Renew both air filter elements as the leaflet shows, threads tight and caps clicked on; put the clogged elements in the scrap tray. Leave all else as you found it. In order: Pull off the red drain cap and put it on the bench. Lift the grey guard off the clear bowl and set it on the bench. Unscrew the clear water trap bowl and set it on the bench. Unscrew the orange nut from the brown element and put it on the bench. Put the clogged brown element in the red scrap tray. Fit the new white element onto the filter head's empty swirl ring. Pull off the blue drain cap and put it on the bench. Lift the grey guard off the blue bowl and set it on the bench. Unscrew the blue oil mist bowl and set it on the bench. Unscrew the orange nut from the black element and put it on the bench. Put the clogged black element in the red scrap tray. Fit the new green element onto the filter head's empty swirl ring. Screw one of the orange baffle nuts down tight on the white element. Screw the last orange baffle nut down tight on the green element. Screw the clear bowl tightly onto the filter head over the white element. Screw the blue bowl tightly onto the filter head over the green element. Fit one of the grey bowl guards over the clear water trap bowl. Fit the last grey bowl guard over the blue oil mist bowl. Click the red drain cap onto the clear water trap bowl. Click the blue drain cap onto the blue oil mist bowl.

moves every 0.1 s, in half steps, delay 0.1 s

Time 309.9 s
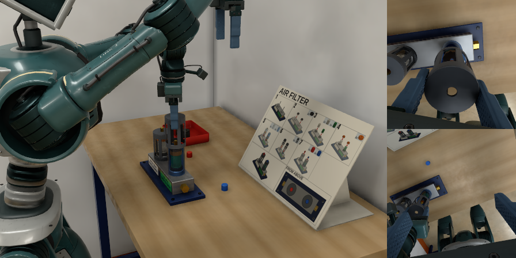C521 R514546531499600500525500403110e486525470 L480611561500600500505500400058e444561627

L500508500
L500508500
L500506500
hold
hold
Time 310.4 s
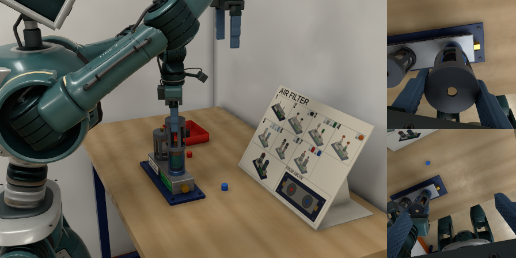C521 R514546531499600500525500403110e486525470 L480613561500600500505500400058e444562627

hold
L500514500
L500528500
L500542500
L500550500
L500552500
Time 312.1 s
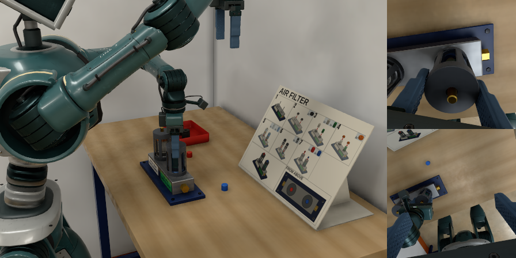C521 R514546531500600500525500403110e486525470 L480633561500600500505500400063e445572627

hold
L500490500
L500474500500498500500
L500456500500496500500
L500440500500496500500
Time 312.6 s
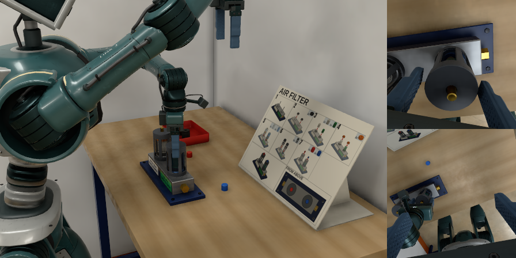C521 R514546531499600500525500403110e486525470 L480629561499600500506500400072e445570627

L502444514500494500477
L505464538500494500500e472474520
L510492569500496500500
L513516597500496500500
L513536611500494500500
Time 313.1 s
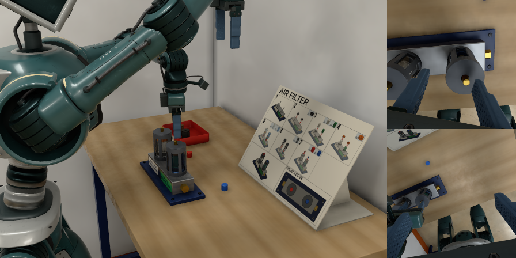C521 R514546530499600500525500403110e486525470 L481620572500600500511500401049e435566634

L514548615500494500500
L515554611500496500500
L515558609500494500500
L514562605502494500500e461512513
L514568601502496500500e475512507
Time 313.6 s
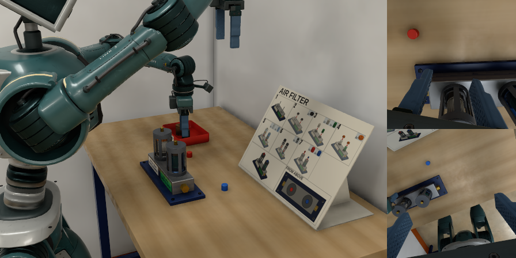C521 R514546531500600500525500403110e486525470 L486636606499600499517499401049e420572640

L512568585500496500500
L509562563500494500500
L505548540502494498500
L502532518502496498500
L501518506
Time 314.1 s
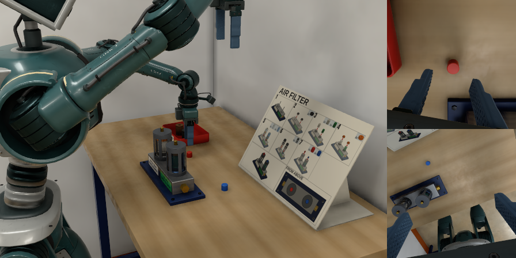C521 R514546531499600500525500403110e486525470 L488651621500600499521499402049e418576641

hold
hold
hold
hold
L501512494500500500486
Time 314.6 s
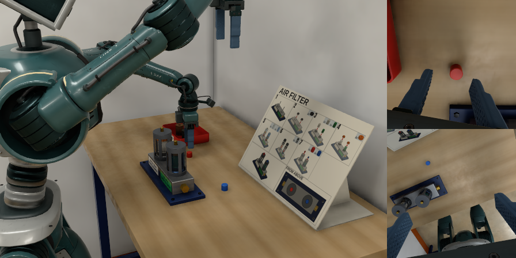C521 R514546531499600500525500403110e486525470 L488652621500600500521500402049e418576641

L501524490
L501536490
L501540492
L499532496
L500520500
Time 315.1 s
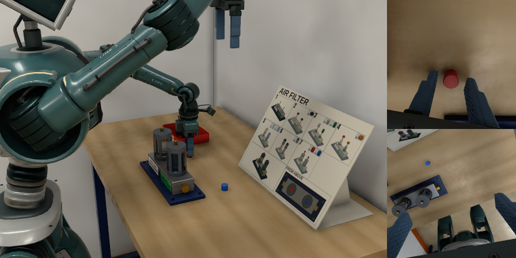C521 R514546531499600500525500403110e486525470 L488661619500600500521500402035e421579639

hold
L500502500
L500500500500500500464
hold
hold
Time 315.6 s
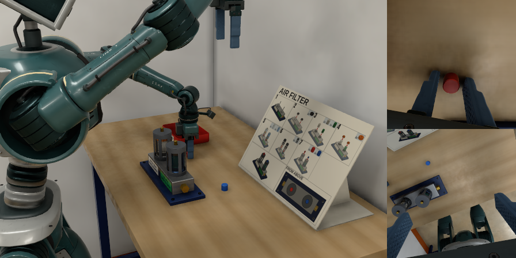C521 R514546531499600500525500403110e486525470 L488662619500600500521500402019e421580639

hold
hold
hold
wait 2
L502484500
L500464498
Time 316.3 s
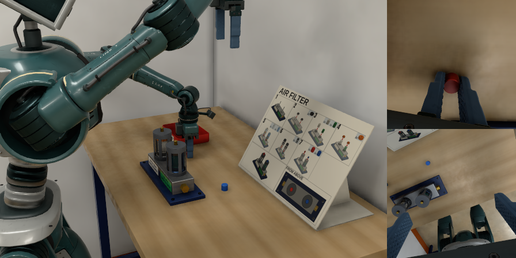C521 R514546531499600500525500403110e486525470 L488659619500600500521500402018e421580639

L492436489
L485414480
L477404463
L465406448e483466506
L457412437
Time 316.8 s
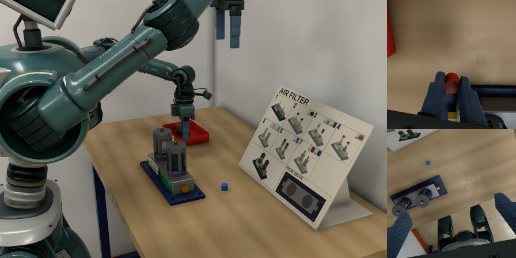C521 R514546531499600500525500403110e486525470 L482636609500600500521500402018e415572642

L454420430
L449432424
L449444424
L459462435500500502500
L469480452
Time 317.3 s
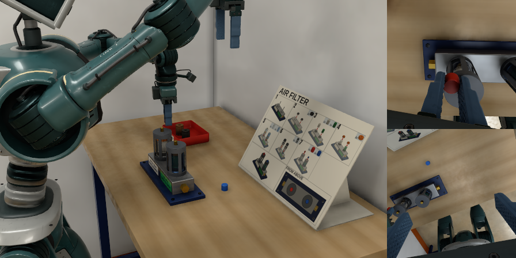C521 R514546530499600500525500403110e486524469 L469620591500600501521501402018e414567642

L482496470
L492506487
hold
hold
hold
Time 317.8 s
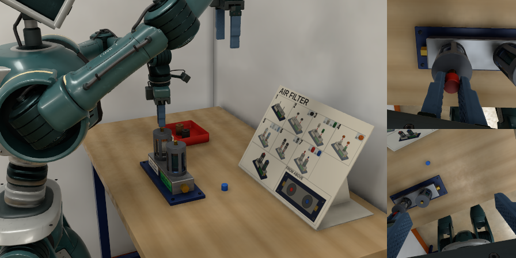C521 R514546531499600500525500403110e486524469 L467621588499600500521500402018e416567642

L500502498
L502508498
L502510500
L500510500
L500510500
L500512500
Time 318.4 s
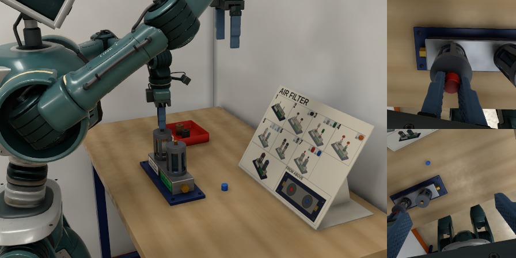C521 R514546531500600500525500403110e486524469 L468623588499600501521501402018e416568642

L500512498
L500510498
L500510498
L500512498
L500516498
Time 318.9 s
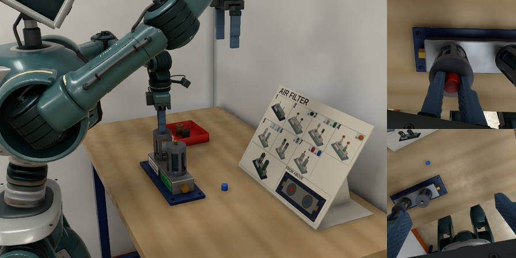C521 R514546531500600500525500403110e486524469 L468625588500600501521501402018e416569642

L500518498498500500500
L502500500500500500500
hold
L500500498
hold
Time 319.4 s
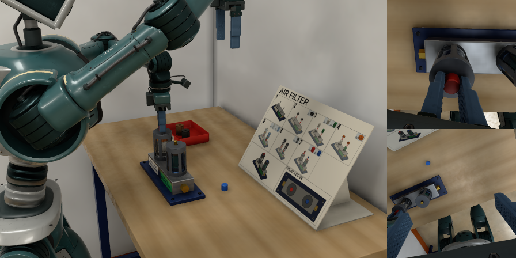C521 R514546531499600500525500403110e486525469 L468625588500600501521501402018e416569642

hold
hold
L500496498498500500500
L500494498
hold
hold
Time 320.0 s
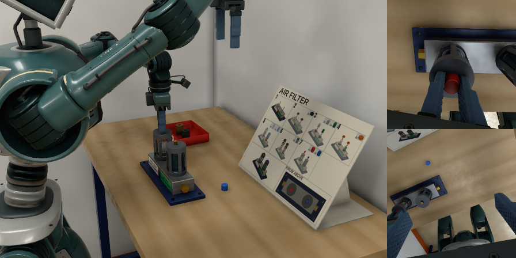C521 R514546531499600500525500403110e486524469 L468625588500600500521500402018e415569642

L500500500
hold
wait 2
L500500498500500500514
hold
hold
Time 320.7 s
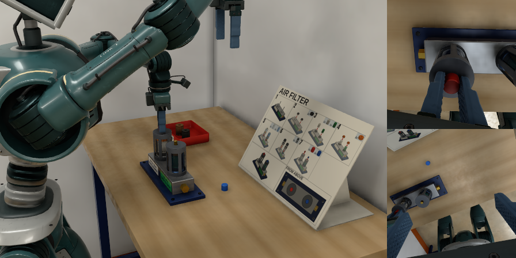C521 R514546531499600500525500403110e486524469 L468625588500600500521500402032e416569642

hold
L500492500
L500474500
L507462495
L524464487
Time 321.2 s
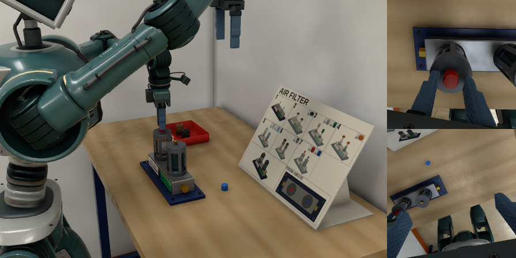C521 R514546531500600500525500403110e486524469 L469619587500600500521500402032e416568642

L547478473500500500517
L575502457
L596526447
L601542442
L599552442
